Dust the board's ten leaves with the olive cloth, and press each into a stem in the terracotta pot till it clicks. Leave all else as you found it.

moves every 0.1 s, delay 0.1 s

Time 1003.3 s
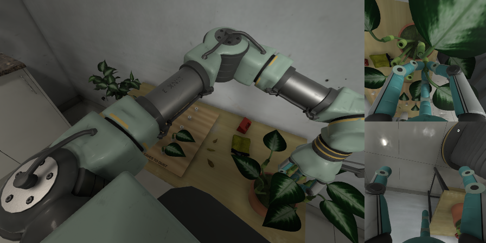C546 R615621207500600500435500576142t500418647i571541647m429541647e607549138 L574606297499600497513497401007t500512646i509495646m490494646e517532337 E540546

L498510500t500488493i488507493m513511491
L498509500t500487493i487508492m514512490
Lt500485492i485509491m516512489
Lt500487493i483510489m518510489
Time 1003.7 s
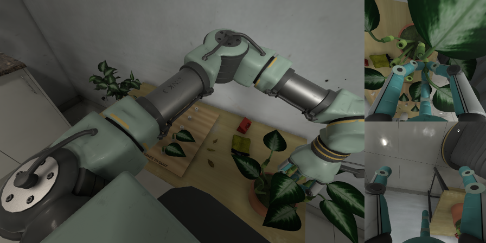C546 R615621207500600500435500576142t500418647i571541647m429541647e608549139 L575607298500600497513497401006t500512645i509495645m490495645e517533337 E540546

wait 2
L498502500
L497497500
L498496500
hold
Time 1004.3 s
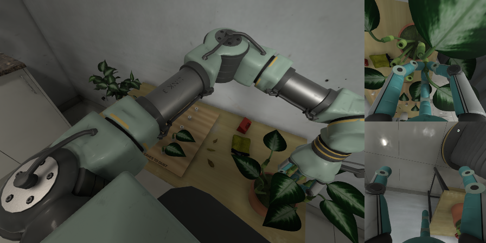C546 R615621207500600500435500576142t500418647i571541647m429541647e607549138 L575606298499600497513497401006t500512645i509495645m490494646e517533337 E540546

Lt500490496i488506493m512507493
hold
Lt500489495i487507492m513508492
Lt500488494i485508491m515509491
Lt500486493i484509489m517510489
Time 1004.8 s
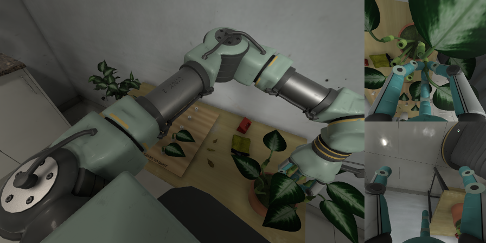C546 R615621207500600500435500576142t500418647i571541647m429541647e607549138 L574606297499600497513497401007t500513646i509495646m490494646e516533337 E540546

Lt500489495i487508492m513508492
L498499500t500496498i495503497m505503497
L498500500t500501500i501500500m499500500
L498501500500502500500t500502500i502499500m498499500
L499501501500503500500t500503500i503498500m497498500
L500500501500504500500t500504500i503498500m496498500
L500499501500504500500t500510500i509495500m492495500
Lt500508500m493496500
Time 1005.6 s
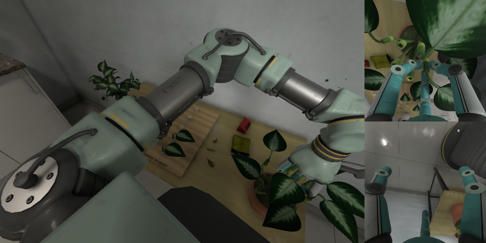C546 R615621207500600500435500576142t500418647i571541647m429541647e607549138 L575606298499600497510497401014t500516647i512493646m487492646e517533337 E540546

L499499500500502500500i506496501
Li503498501m497499501
hold
hold
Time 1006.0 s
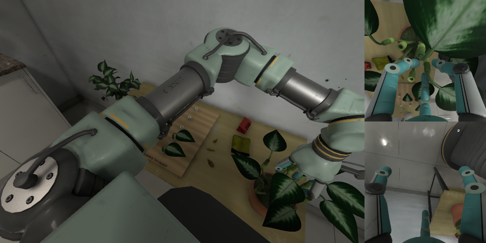C546 R615621207500600500435500576142t500418647i571541647m429541647e607549138 L575606298499600497507497400031t500524647i520489647m479488647e517533336 E540546

L498484500
L498467500
L496450502
L491447506500496500500
L476460519501480501500
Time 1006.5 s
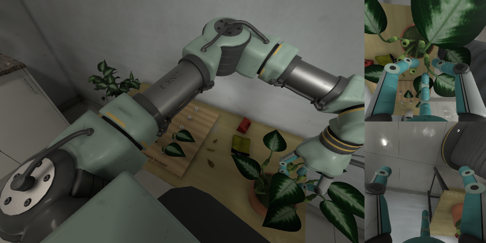C546 R615621207500600500435500576142t500418647i571541647m429541647e607549138 L575597298499600497507497400031t500524647i520489647m479488647e515526336 E540546

L460479534501464501500t500499500
L448500546502457502500
L443512551502458502500
L442521550502463502500
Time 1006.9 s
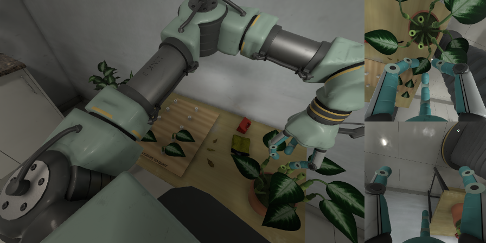C546 R615621207500600500435500576142t500418647i571541647m429541647e607549138 L561588311499600498547499412031t500523646i520489647m479488647e497521347 E540546

L443524549502467501500
L444527548501470501500
L444528548501471501500m501500500
L445530548502472501500
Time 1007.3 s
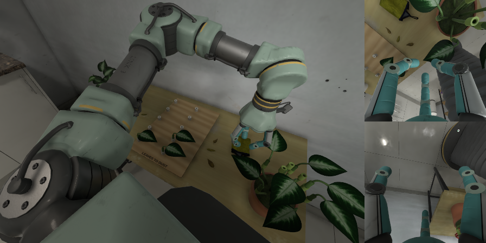C546 R615621207500600500435500576142t500418647i571541647m429541647e607549138 L540597329498600499579501439031t500523646i520489647m479488647e474528357 E540546

L445532548502473501500
L446533547502473501500
L446534547502473501500t500499500i498501499m502501499
L446535547502473501500i499500500m500501500
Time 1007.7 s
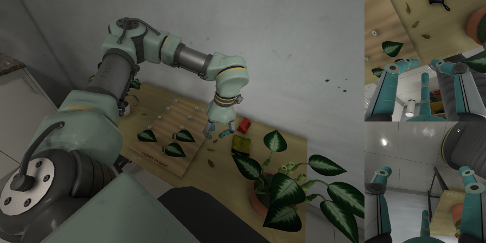C546 R616621207500600500435500576142t500418647i571541647m429541647e607549138 L523608344497600500594503466030t500523646i520489647m480488647e457534360 E540546

L447536546502472501500
L448537546503470500500
L449538544503469500500
L452537541503468500500m501500500
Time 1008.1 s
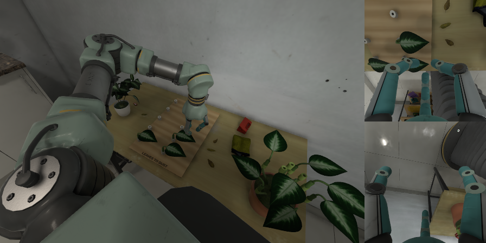C546 R616621207500600500435500576142t500418647i571541647m429541647e608549138 L502623363496600501600504507029t500522646i519489647m480489647e435545358 E540546

L457535537503469500500
L465532530503472500500
L473527523503477500500
L482521515502486500500
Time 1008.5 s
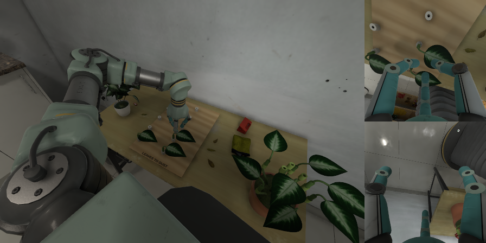C546 R616621207500600500435500576142t500418647i571541647m429541647e608549138 L488635375495600502592503540028t500522646i519489647m481489647e427551356 E540546

L490514509501493500500
L495509504
L498504501
hold
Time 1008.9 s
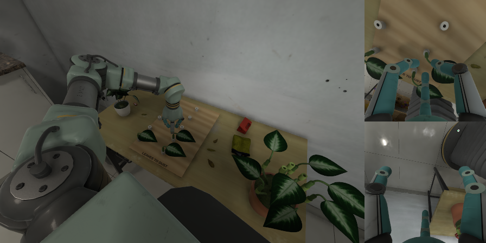C546 R616621207500600500435500576142t500418647i571541647m429541647e608549138 L483642380495600503585503552028t500522646i519489647m481489647e426554355 E540546

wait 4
L500499499
hold
L500499499
hold
hold
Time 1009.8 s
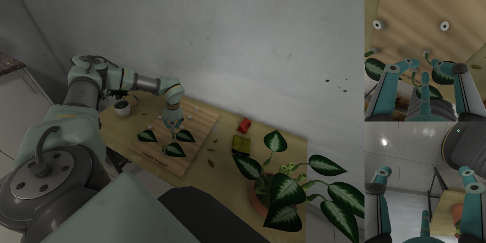C546 R616621207500600500435500576142t500418647i571541647m429541647e608549138 L483642380495600503586503552028t500522646i519489647m481489647e426555355 E540546

L499511500
L499522500500501500500
L499530500
L500529500t500496500i496502500m504502500
L500526499t500495500i496503500m505503500
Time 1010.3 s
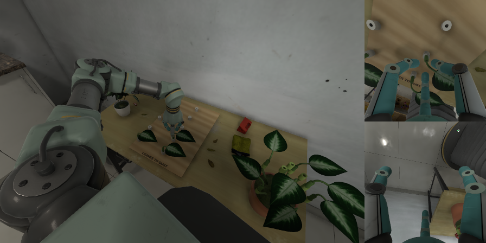C546 R616621207500600500435500576142t500418647i571541647m429541647e608549138 L483649380495600503586503551028t500522646i519489647m481489647e428558355 E540546

L500521498t500495500i496503500m505503500
L500513498t500495500i495503500m505503500
L500505499t500495500i495503500m505503500
Lt500495500i495503500m505503500
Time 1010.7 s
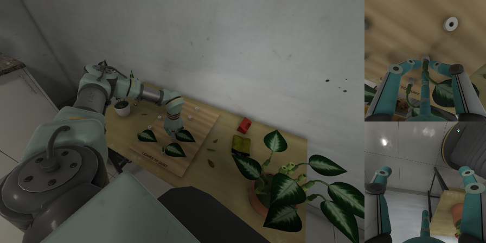C546 R616621207500600500435500576142t500418647i571541647m429541647e608549138 L483658380495600503586503551015t500516647i514492647m487493647e430562356 E540546

Lt500495500i495503500m505503500
Lt500499500i499501499m502501499
Lt500495497i492505495m509505495
Lt500489494i485509490m515509490
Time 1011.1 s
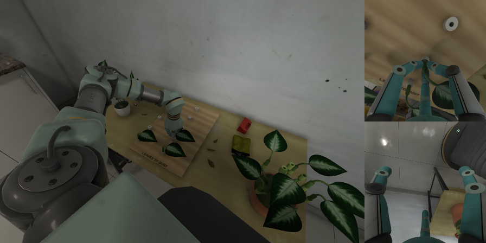C546 R616621207500600500435500576142t500418647i571541647m429541647e608549138 L484658380495600503586503551010t500513647i512493648m489494648e430562356 E540546

Lt500485491i480511487m520511486
Lt500486492m519511487
Lm518510488
hold
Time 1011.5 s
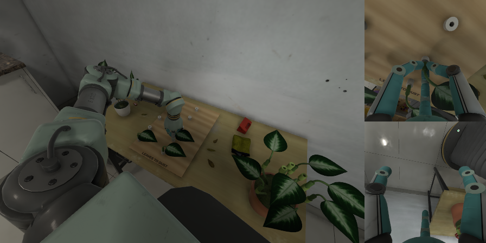C546 R616621207500600500435500576142t500418647i571541647m429541647e608549138 L483658380495600503586503551006t500511646i511494646m491495646e430562356 E540546

L499497499
L500489499
L501478499500501500500
L505469495500505500500
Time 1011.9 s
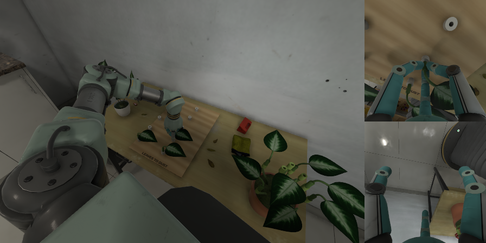C546 R616621207500600500435500576142t500418647i571541647m429541647e608549138 L484656380495600503586503551006t500511646i510494646m491495646e430562356 E540546

L512465490499512500500t500492496i487507493m512506493
L524461479498525500500
L536458470497537500500
L544456463497542500500i487507492e528475509
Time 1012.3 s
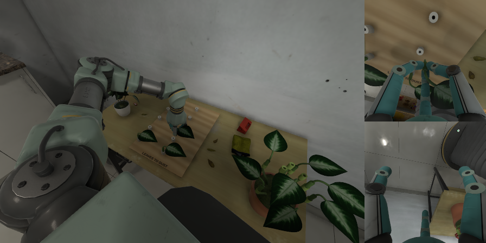C546 R616621207500600500435500576142t500418647i571541647m429541647e608549138 L492641373496600503597504526006t500511646i510494646m491495646e431554357 E540546

L547457461498541500500e535474508
L548458460498537500500
L548460459498534500500
L548461459498532500500
